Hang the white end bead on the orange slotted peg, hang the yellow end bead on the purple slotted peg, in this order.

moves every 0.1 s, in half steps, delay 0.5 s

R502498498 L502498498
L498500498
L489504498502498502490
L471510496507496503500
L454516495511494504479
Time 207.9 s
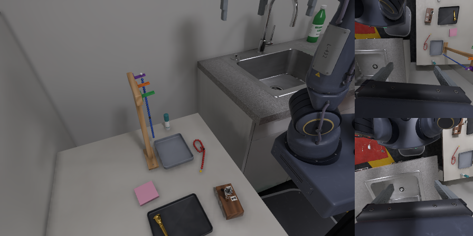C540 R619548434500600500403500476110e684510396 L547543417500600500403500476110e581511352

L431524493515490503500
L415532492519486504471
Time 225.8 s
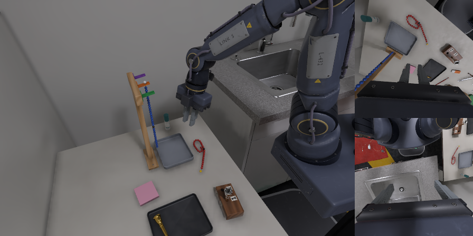C540 R619548434500600500403500476110e684510396 L503624385485599494576508436020e561515358

L519588480502482498500
L515572483500488500500
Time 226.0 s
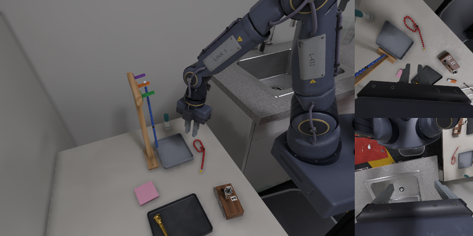C540 R619548434500600500403500476110e684510396 L506636382493600497583504445020e553519361

L514558487500492500500
L508540490500496500500
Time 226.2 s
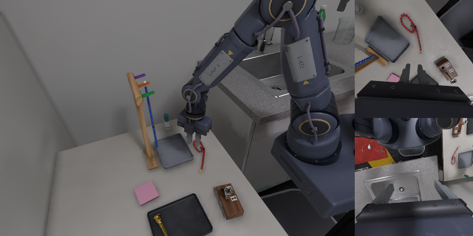C540 R619548434500600500403500476110e684510396 L508647380498600499588501453020e545523363

L507522495
L504510497
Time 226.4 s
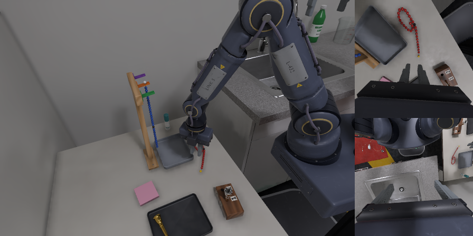C540 R619548434500600500403500476110e684510396 L509657378500600500591500460020e538528365

L504504497
L502502498
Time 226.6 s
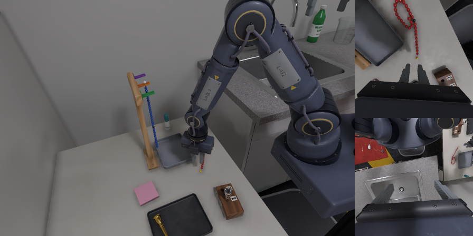C540 R619548434500600500403500476110e684510396 L511665376500600500593500463020e533533367

hold
hold
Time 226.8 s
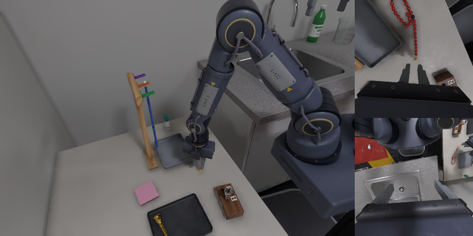C540 R619548434500600500403500476110e684510396 L511669375501600500594499465020e531535367

hold
hold
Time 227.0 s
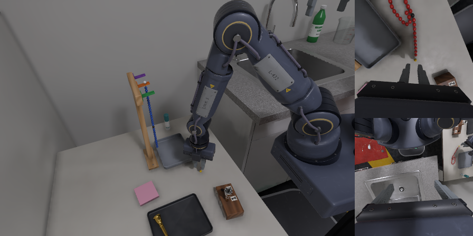C540 R619548434500600500403500476110e684510396 L512670375501600500594499465020e530535367

hold
L502498500500504502500
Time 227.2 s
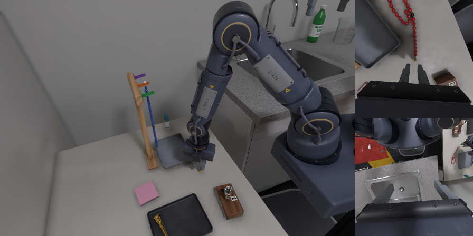C540 R619548434500600500403500476110e684510396 L512670375500600500594500465020e530535367

L502498500500510502500
L502500500500518500500
L502502500500526500500
L502508500500534500500
L504514499500536500500
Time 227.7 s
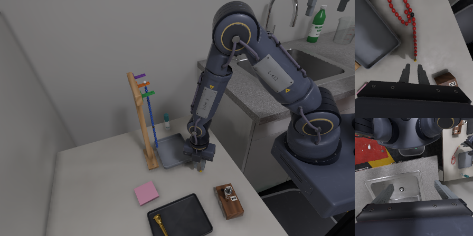C540 R619548434500600500403500476110e684510396 L512670375500600500593500464020e530535368

L502524500500534500500
L502530502500528500500
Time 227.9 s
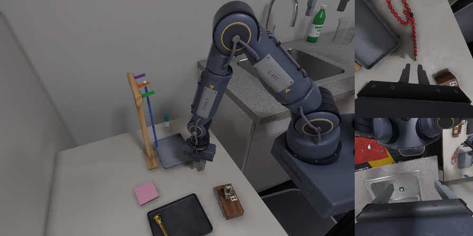C540 R619548434500600500403500476110e684510396 L512670375500600500592500460020e530535367

L502530502500520500500
L502524500500512500500
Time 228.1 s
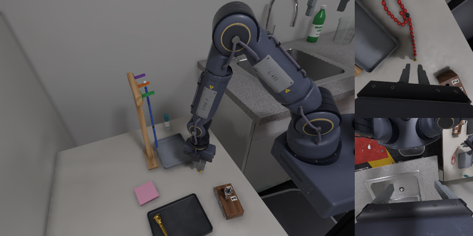C540 R619548434500600500403500476110e684510396 L512670375500600500587500451020e529536367

L502518498
L502512498
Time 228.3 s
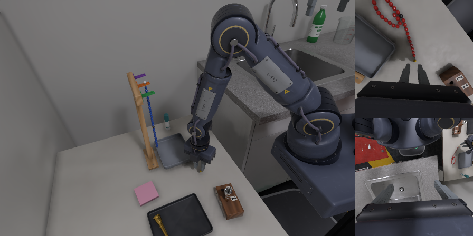C540 R619548434500600500403500476110e684510396 L512672375500600500580500440020e528538367

hold
hold
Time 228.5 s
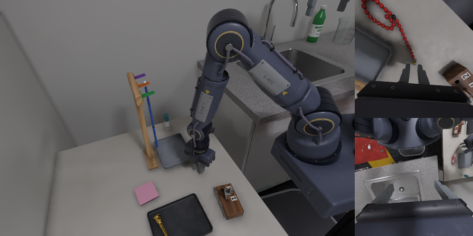C540 R619548434500600500403500476110e684510396 L512676376500600500574500433020e525541368

hold
L502498500500500500488
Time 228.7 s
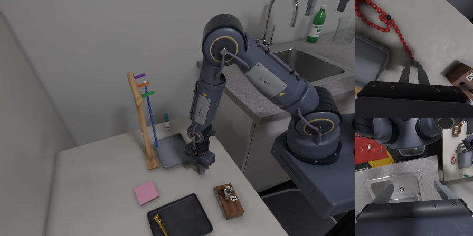C540 R619548434500600500403500476110e684510396 L512678376500600500571500430020e524543368

hold
hold
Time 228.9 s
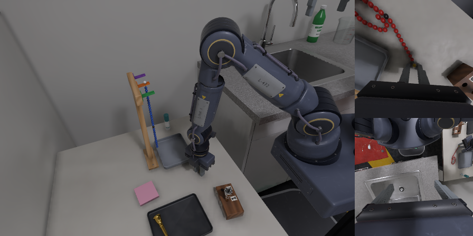C540 R619548434500600500403500476110e684510396 L512680376500600500571500430020e523544369

hold
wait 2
L502498498500500500497
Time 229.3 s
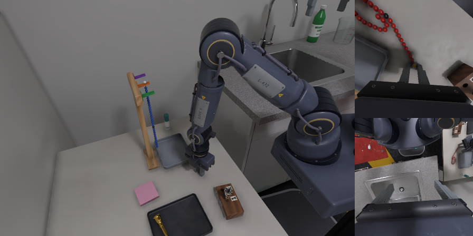C540 R619548434500600500403500476110e684510396 L512680376500600500572500430020e523544369

hold
hold
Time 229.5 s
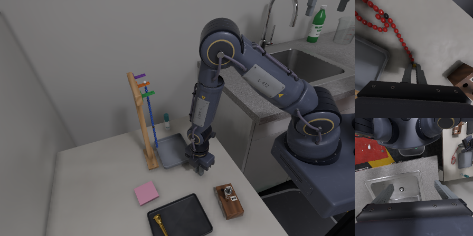C540 R619548434500600500403500476110e684510396 L512680376500600500572500430009e523544369

L502498500
hold
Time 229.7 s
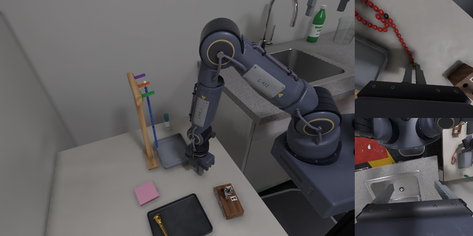C540 R619548434500600500403500476110e684510396 L512680376500600500572500430009e523544369

L502494500
L502486502
L501472504
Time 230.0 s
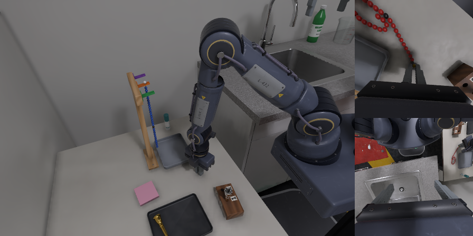C540 R619548434500600500403500476110e684510396 L512680376500600500572499430008e523544369

L499454506
L498434509500500502500
L496414513501502504500e560438474
L497400515499504504500
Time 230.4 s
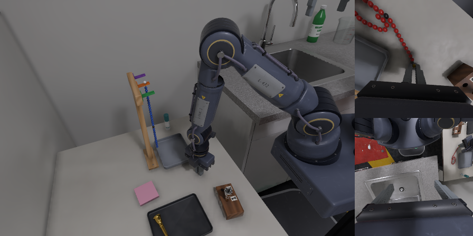C540 R619548434500600500403500476110e684510396 L512679376500600500572499430008e524543369

L495388515497506507500
L495386517496506509500
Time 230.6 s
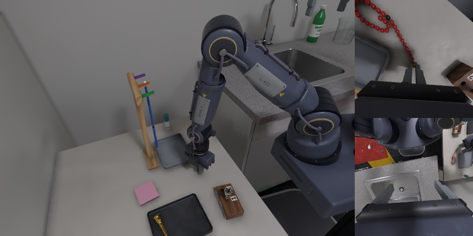C540 R619548434500600500403500476110e684510396 L512676376500600500572499430008e527539368

L495384517496508511500
L495384517494510511500
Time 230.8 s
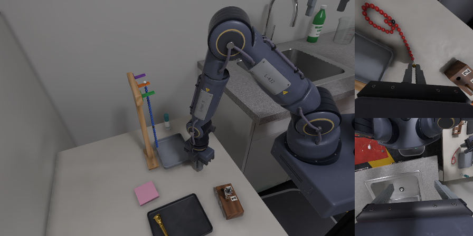C540 R619548434500600500403500476110e684510396 L511669377499600500571500430008e533533365

L495384517494512513500
L493382518492512514500
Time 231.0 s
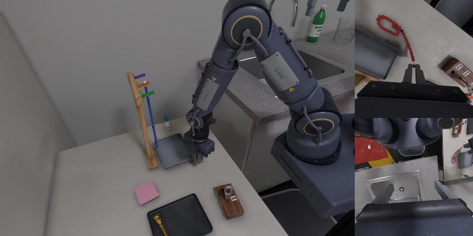C540 R619548434500600500403500476110e684510396 L510658379498600499570501429008e541526363

L495384517492510514500
L492382520492510514500
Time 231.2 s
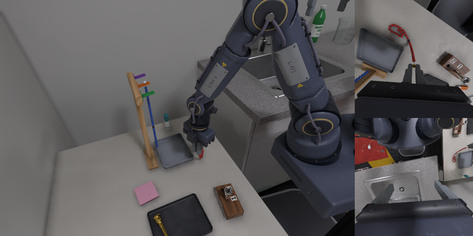C540 R619548434500600500403500476110e684510396 L510646381494600498568503427008e552519361

L488384523492512514500
L479388529492512512500
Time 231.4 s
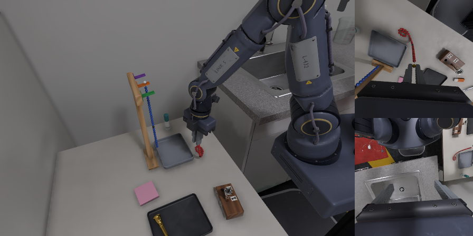C540 R619548434500600500403500476110e684510396 L509634383489599496565504425008e561515357

L470388534492510512500
L463404540492510512500
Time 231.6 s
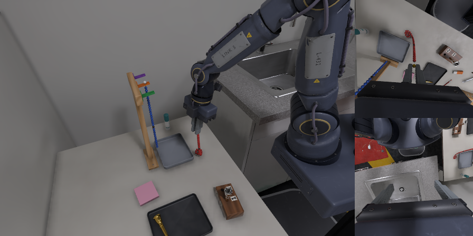C540 R619548434500600500403500476110e684510396 L508622384484599494562505422008e569513354

L456418545492510514500
L448438549491510514500
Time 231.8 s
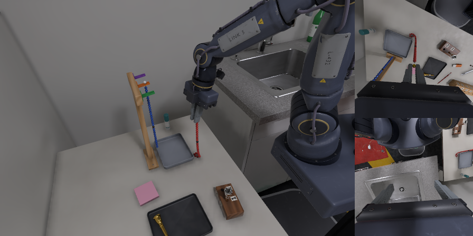C540 R619548434500600500403500476110e684510396 L507610387479597492559506419008e575512351

L441458552491510514500
L435478553490510512500
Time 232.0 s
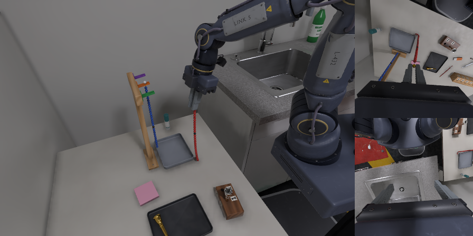C540 R619548434500600500403500476110e684510396 L505598390474596491555507417008e576512350

L431490552490510512500
L432496548491512514500
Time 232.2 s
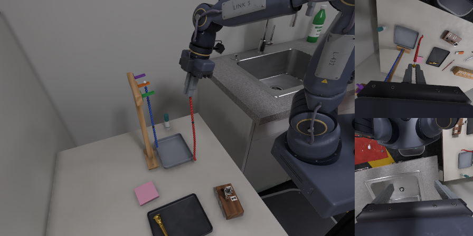C540 R619548434500600500403500476110e684510396 L501589394470595489552507415008e574512350

L435496543491512514500
L440496538491510514500
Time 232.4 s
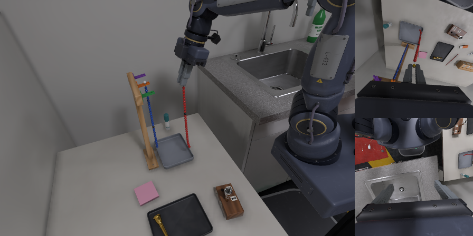C540 R619548434500600500403500476110e684510396 L495583399465593487548506413008e568513353

L447496533490508512500e455522529
L458498523492508512500e465520519
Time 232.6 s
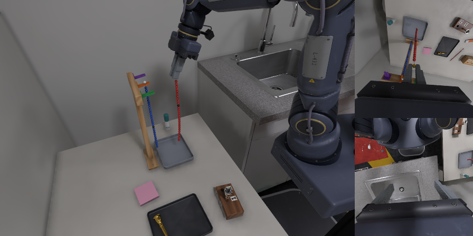C540 R619548434500600500403500476110e684510396 L488581405461591485545505411008e561515358

L466498515494506509500
L475496509497504507500
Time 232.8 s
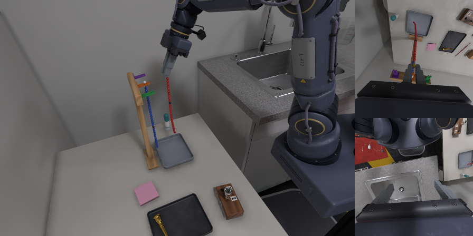C540 R619548434500600500403500476110e684510396 L481581410456588484541504409008e556517362

L484496503499502504500
L491498498498502502500
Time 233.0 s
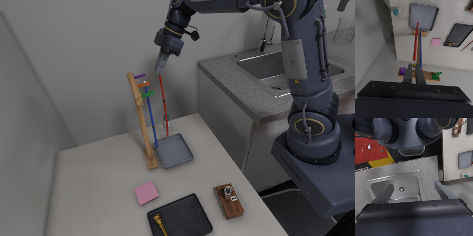C540 R619548434500600500403500476110e684510396 L474581414452586482538502408008e551520365

L497498496
L499496496
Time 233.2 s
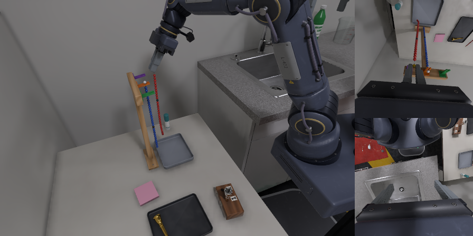C540 R619548434500600500403500476110e684510396 L470581416448583481536501407008e548521367

hold
L502498498
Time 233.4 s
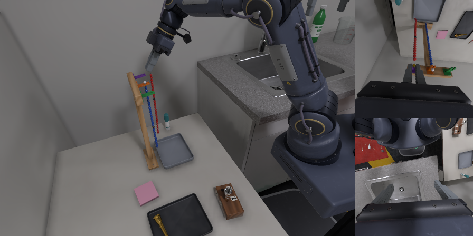C540 R619548434500600500403500476110e684510396 L467581417447582481535500406008e547522368

hold
hold
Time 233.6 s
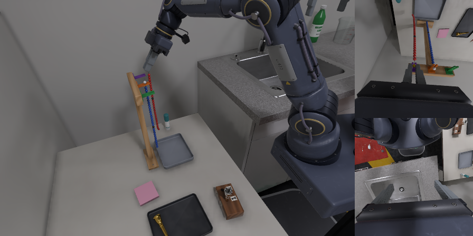C540 R619548434500600500403500476110e684510396 L466581417446582480534500406008e547522368

hold
hold
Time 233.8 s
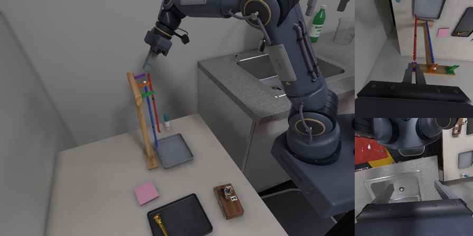C540 R619548434500600500403500476110e684510396 L466581417446582480534500406008e547522368

hold
hold
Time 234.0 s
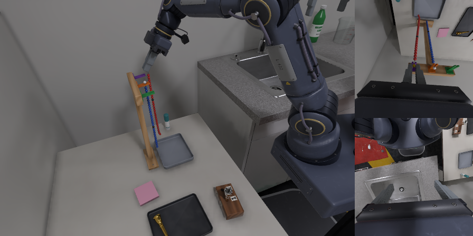C540 R619548434500600500403500476110e684510396 L466581417446582480534500406008e547522368

hold
hold
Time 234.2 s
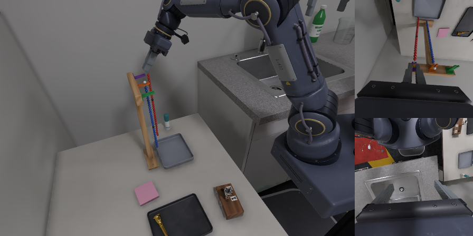C540 R619548434500600500403500476110e684510396 L466581417446582480534500406008e547522368

hold
hold
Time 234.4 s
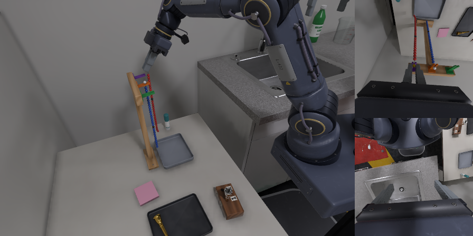C540 R619548434500600500403500476110e684510396 L466581417446582480534500406008e547522368

hold
hold
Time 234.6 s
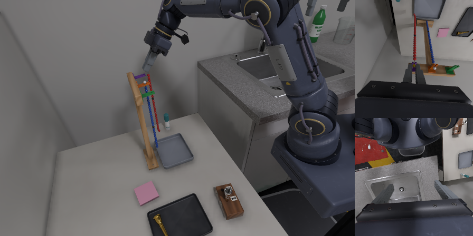C540 R619548434500600500403500476110e684510396 L466581417446582480534500406008e547522368

hold
hold
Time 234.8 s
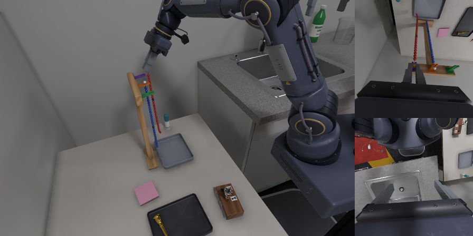C540 R619548434500600500403500476110e684510396 L466581417446582480534500406008e547522368

hold
hold
